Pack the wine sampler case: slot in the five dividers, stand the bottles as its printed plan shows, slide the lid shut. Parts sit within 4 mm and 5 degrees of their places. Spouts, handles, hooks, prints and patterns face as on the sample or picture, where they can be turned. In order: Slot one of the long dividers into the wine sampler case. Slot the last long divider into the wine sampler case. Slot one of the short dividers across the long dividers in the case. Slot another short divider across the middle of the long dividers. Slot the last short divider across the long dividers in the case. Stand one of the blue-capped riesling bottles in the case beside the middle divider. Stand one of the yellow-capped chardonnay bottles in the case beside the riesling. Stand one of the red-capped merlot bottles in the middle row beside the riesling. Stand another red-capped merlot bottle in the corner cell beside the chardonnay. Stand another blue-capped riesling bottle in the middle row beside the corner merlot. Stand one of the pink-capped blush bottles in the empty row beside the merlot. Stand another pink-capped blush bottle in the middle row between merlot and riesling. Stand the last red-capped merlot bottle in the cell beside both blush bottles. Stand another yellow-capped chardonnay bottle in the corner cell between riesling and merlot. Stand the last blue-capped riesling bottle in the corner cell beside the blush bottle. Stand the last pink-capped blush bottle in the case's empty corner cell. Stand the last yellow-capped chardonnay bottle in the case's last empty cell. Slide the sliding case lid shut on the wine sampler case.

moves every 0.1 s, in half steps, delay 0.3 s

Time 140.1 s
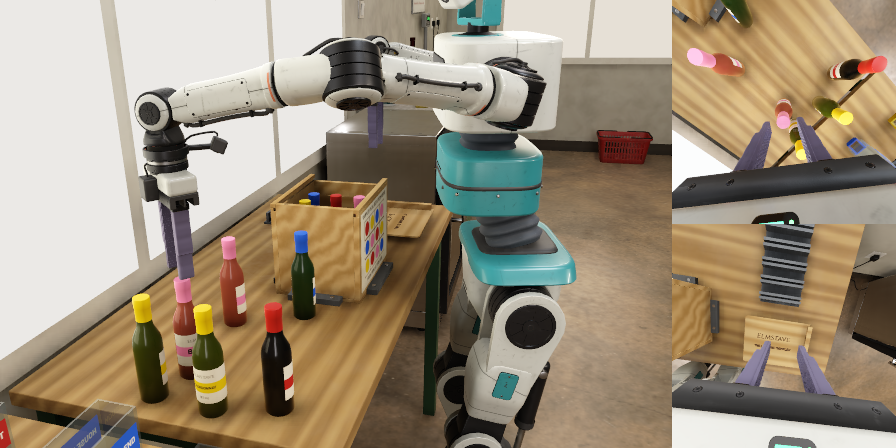C520 R525598685500600500531500595050e594551704 L432607488500600500553500415048e504526472

L500520500
hold
L500502500
L500500500500500500464
hold
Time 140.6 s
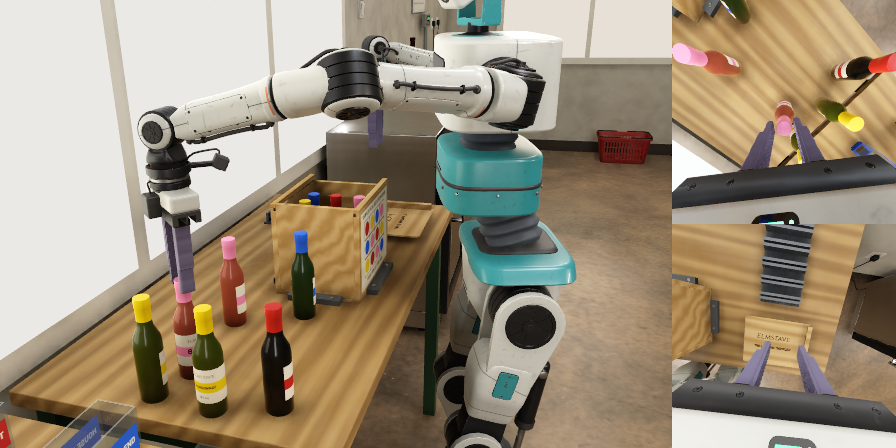C520 R525598685500600500530500595050e594551704 L432614488500600500553500415036e503529472

hold
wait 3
L500484500
L502466501
L506440510499504502500
L515420523499508502500
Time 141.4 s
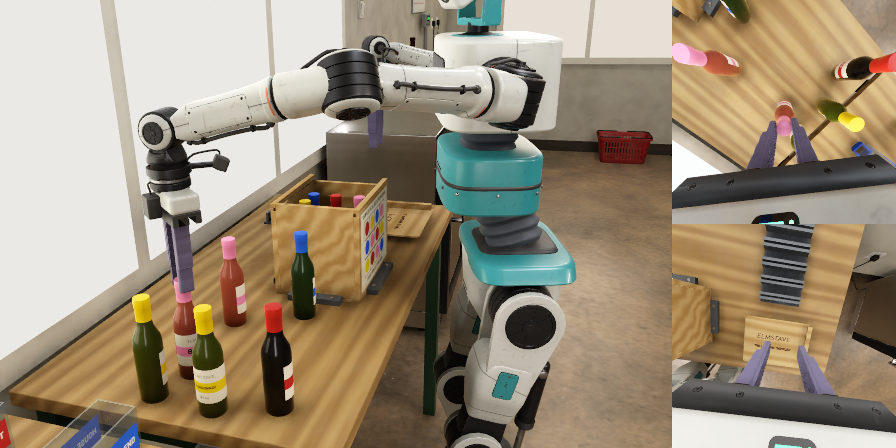C520 R525598685500600500531500595050e594551704 L432614488500600500553500415026e503529472

L527416541500514500500e516448496
L536422556501518498500
L541426564500520500500
L544428568502522501500
L544430568503522499500
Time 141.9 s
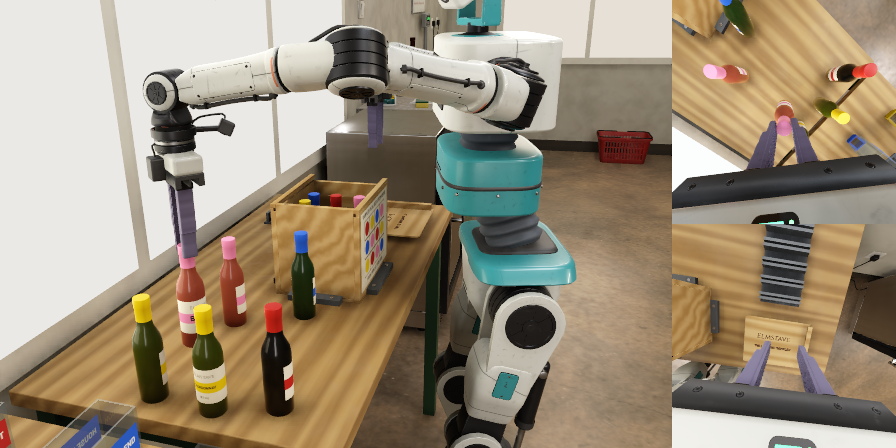C520 R525598685500600500531500595050e594551704 L436596495500600499546499411026e507517470

L544430568501522498500
L544430568500522500500e510458518
L544428568500522500500e511458521
L544430568500520500500e509464524
L544434570500520500500e507466527
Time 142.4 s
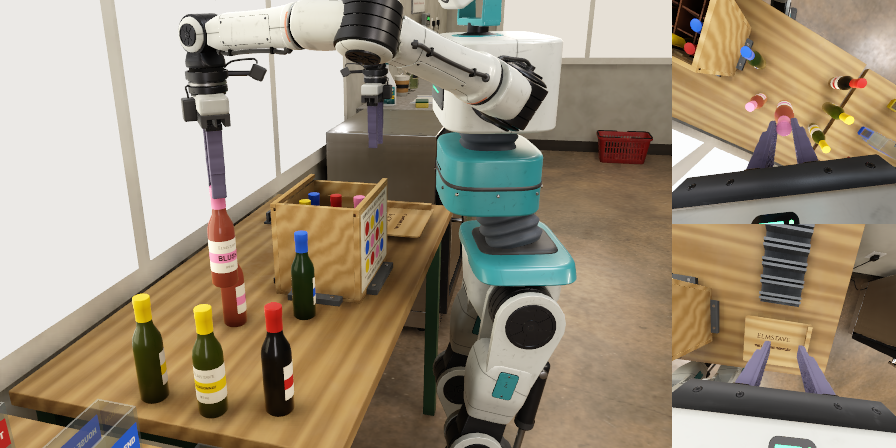C520 R524598685500600500531500595050e594551704 L448576513500600500527500404026e511506472

L548442572500522500500e506468529
L552450577501522498500e504470533
L553464583501522498500e502476536
L554476585500520500500e500478539
L556488586500520500500e498482543
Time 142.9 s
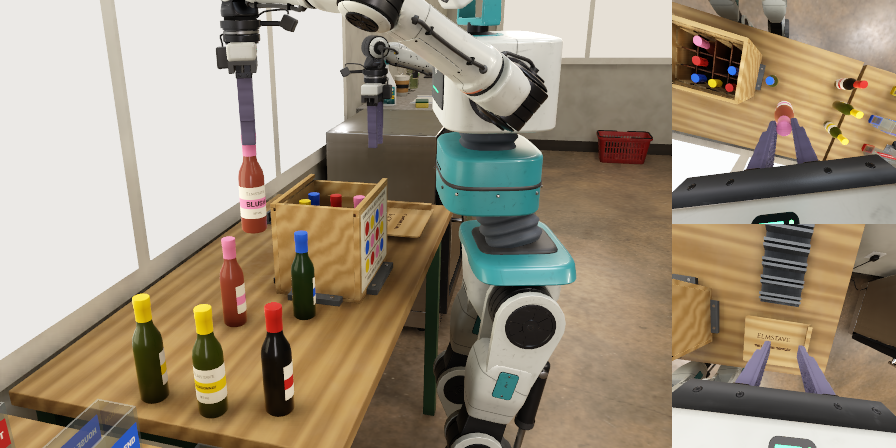C520 R525598685500600500530500595050e594551704 L461558533500600499506499400026e513497480

L558494587502522501500e498484547
L557498589502522501500e496486551
L557498589500520500500e497486556
L558498587501520498500e497488561
L555498584501518498500e499490560
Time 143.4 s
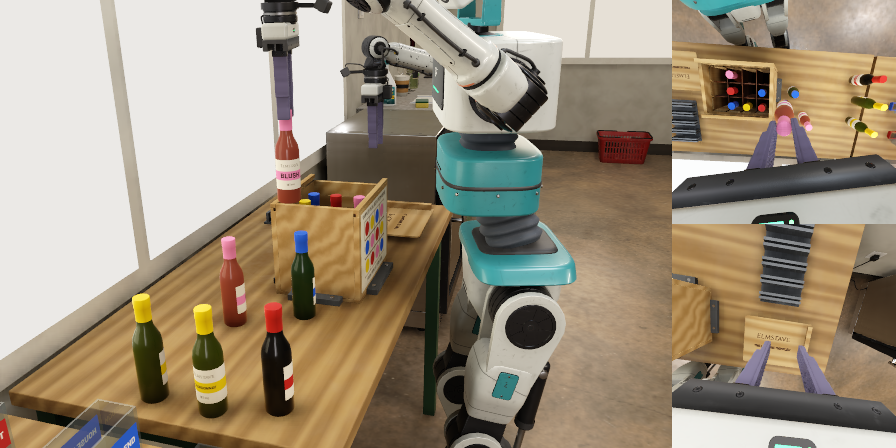C520 R525598685500600500530500595050e594551704 L476554557499600500485500401026e512492493

L546500571500512500500e501494554
L536504554500506500500e502496543
L521512531e500500523
L508520514e498504508
L501518503
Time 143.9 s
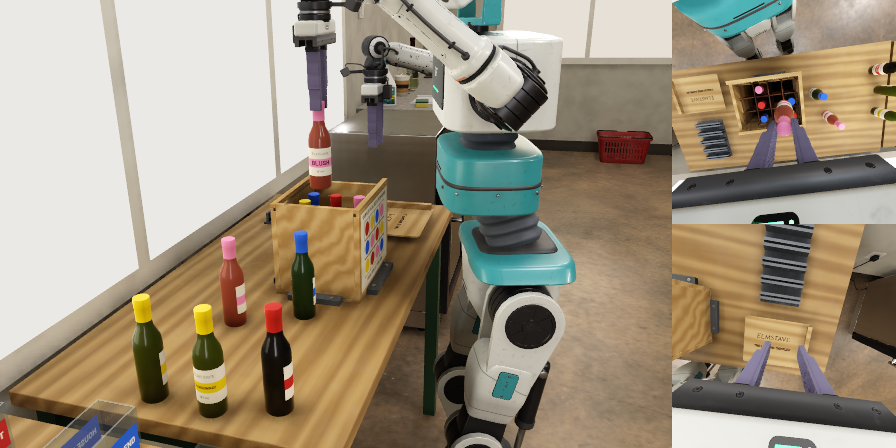C520 R525598685500600500530500595050e594551704 L490555580500600499470499405026e512489509

L500510500
L500504500
hold
hold
hold
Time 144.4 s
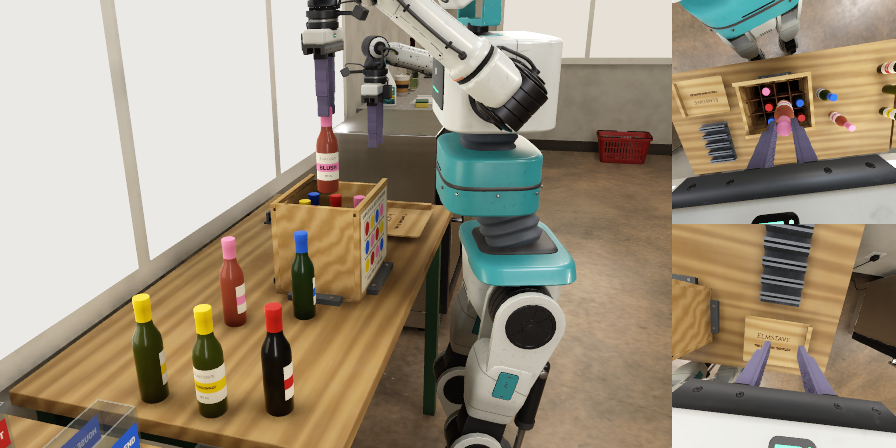C520 R525598685500600500530500595050e594551704 L492559583500600500470500405026e511491510

L500512500
L499532502
L499552502500502500500
L500562500
L500560500500500500500e487516502
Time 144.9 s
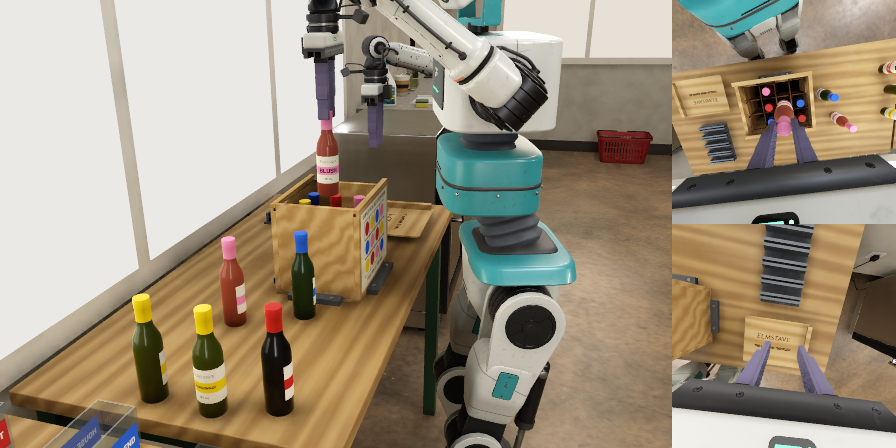C520 R525598685500600500531500595050e594551704 L492563583500600500470500405026e510492510

L500552500e491512504
L500552500e490516506
L500558500e487522506
L500568500e484526507
L501580498e482530510
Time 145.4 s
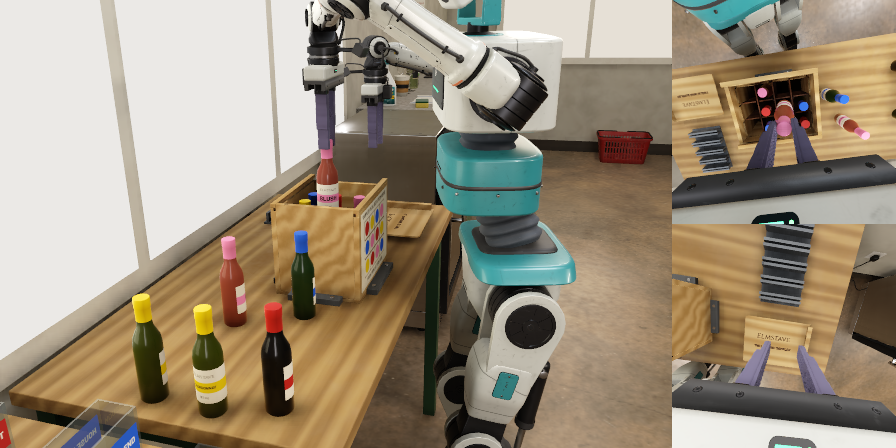C520 R525598685500600500530500595050e594551704 L492579583500600500469500405026e506497510

L500584500e480534514
L500582500e481536517
L501568498e486530515
L501552498e491522511
L500536500
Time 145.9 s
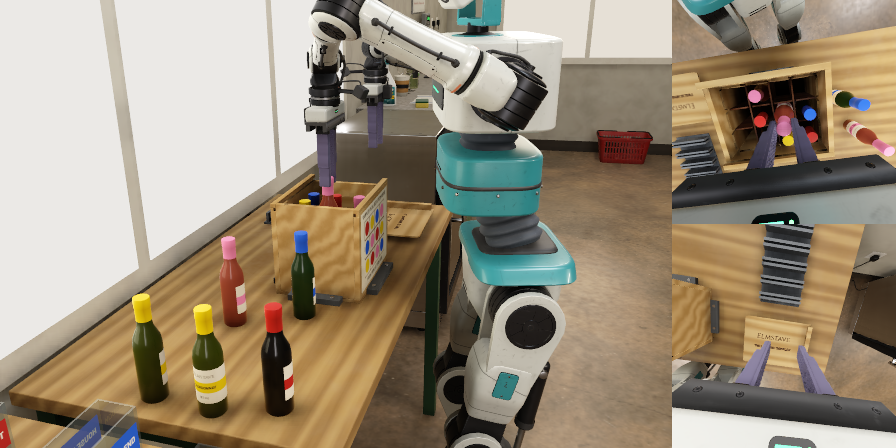C520 R524598685500600500530500595050e594551704 L492602583500600500469500405026e501506514

L500524500
L501512498
hold
hold
hold
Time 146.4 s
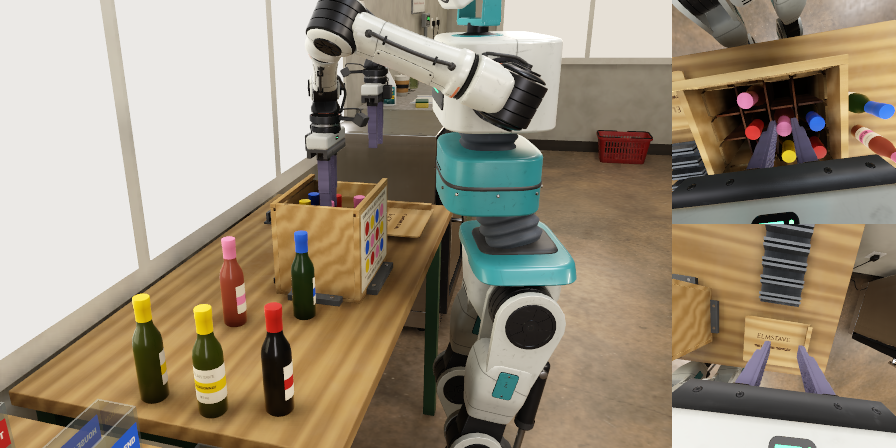C520 R525598685500600500531500595050e594551704 L492612583500600500469500405026e499510516

L500500500500500500510
L500500500500500500507
hold
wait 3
L500494500
L500480500
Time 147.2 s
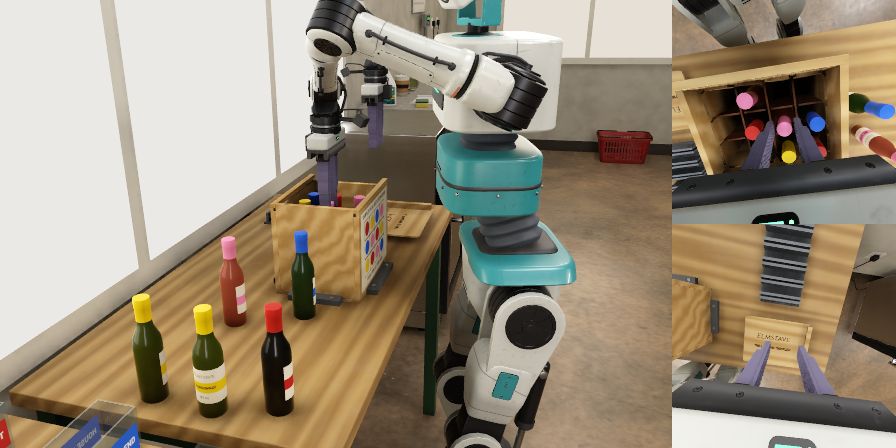C520 R525598685500600500530500595050e594551704 L492612583500600500469500405033e499510516

L499460495
L497442482
L494446459500496500500
L490466431500490500500e514474434
L485486412500486500503e516480421
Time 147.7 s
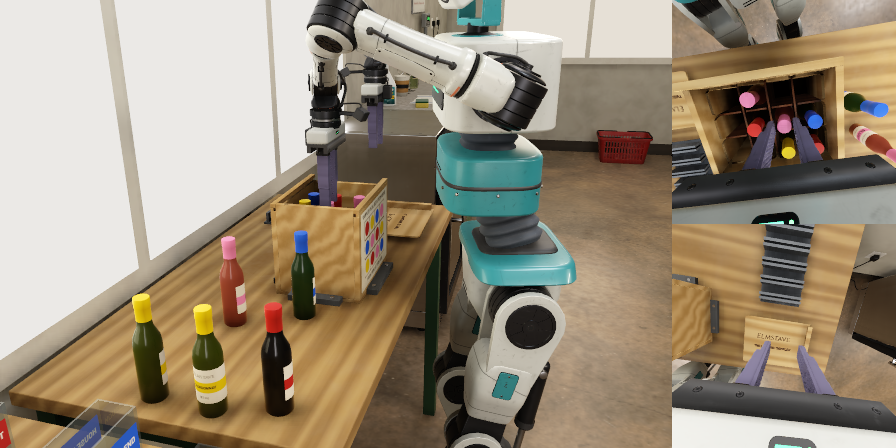C520 R525598685500600500530500595050e594551704 L492605582500600500469500405033e501506512

L484496402498480499500e518490415
L484500398499476497505e521496413
L482500397500476500500
L484502398500476500500
L484502398498476499500
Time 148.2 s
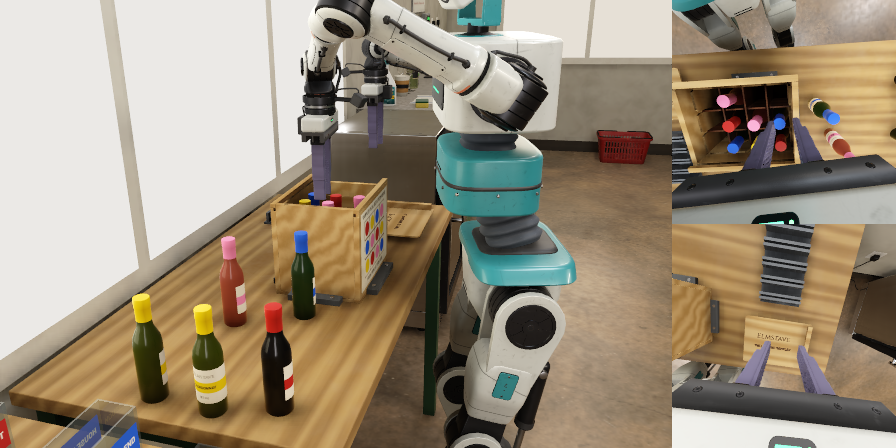C520 R525598685500600500531500595050e594552704 L488599560500600500482500402036e506502490

L482502397498476499503
L484500398498476499500e541526419
L484500398497476501500e541542419
L484502398497476501500e544550421
L482502397498476499504e548546431
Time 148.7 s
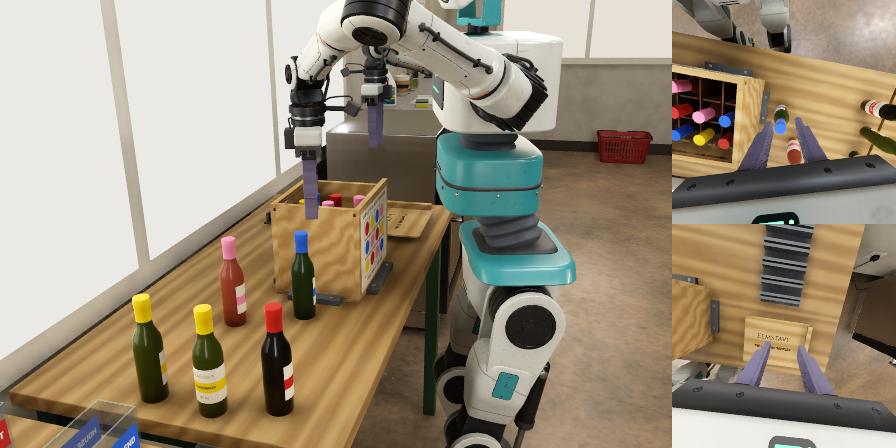C520 R525598685500600500531500595050e594552704 L484599531500600501506501400041e516506465

L481500398498476499500e547548440
L481500398498474499500e548546447
L482502397497474501500e549536457
L482502397497476501503e549526464
L484500398500476500500
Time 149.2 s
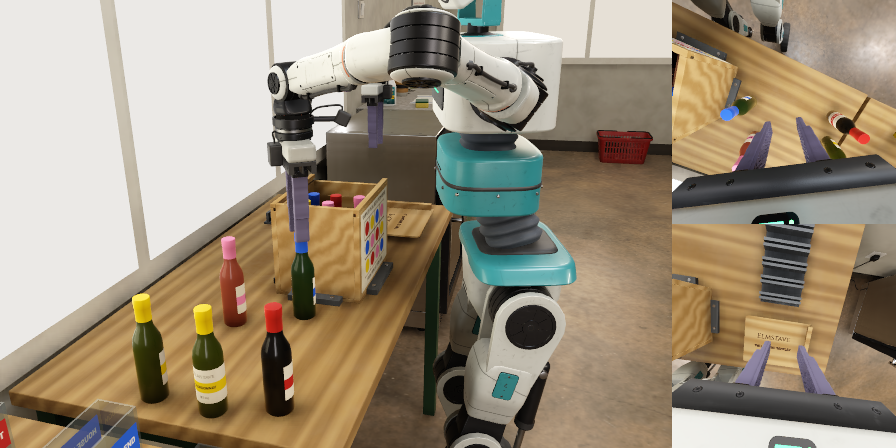C520 R525598685500600500531500595050e594551704 L479599502500600501529501404045e530520445

L483502399500478500500
L483508399497482501500
L485516412497488501500
L488524435
L493526461
